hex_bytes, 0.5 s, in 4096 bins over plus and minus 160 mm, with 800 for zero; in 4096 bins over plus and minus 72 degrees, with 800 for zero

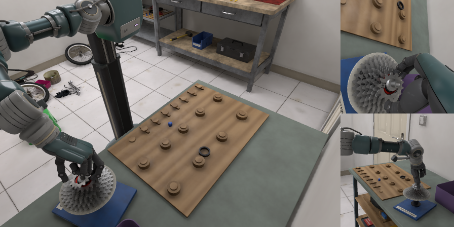R -255 503 322, -10 94 -31, 96 18 23, 53, tips 15 11 124, 23 79 125, 6 79 125, -9 41 64, -21 40 58. Base. Camera 653, -2 67 74, 100 4 0

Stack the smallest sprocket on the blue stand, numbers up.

8008008008008008004087FF7BE80080B89A80080186C8018007F681D7FD80080D800800800
